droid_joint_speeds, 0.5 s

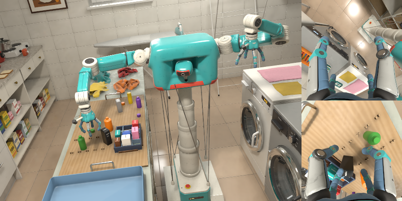R joints 28 91 -40 85 -86 76 0, 381 -607 148, 0 0 -100, -100 -4 0, 79, tips 0 -49 124, 40 0 123, 0 43 124, -40 0 123. L joints 76 81 -34 119 -62 115 -25, 327 323 422, 0 0 -100, 0 -100 0, 126, tips 0 73 123, 73 0 123, 0 -73 123, -73 0 123. Torso joints 561. Base. Camera 1693 -225 996, -88 -1 -47, 5 99 -12

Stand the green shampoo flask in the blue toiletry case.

[-0.04, -0.04, 0.00, -0.52, 0.10, -0.01, -0.55, 0.69, 0.000, 0.036, -0.001, -0.028, 0.000, 0.000, 0.000, -0.030, 0.000, 0.025, 0.000, 0.000, 0.00, 0.00, 0.00, 0.00, 0.00, 0.00, 0.00, 0.00, 0.000, 0.000, 0.000, 0.000, 0.000, 0.000, 0.000, 0.000, 0.000, 0.000, 0.000, 0.000, 0.000, 0.000, 0.000, 0.000]
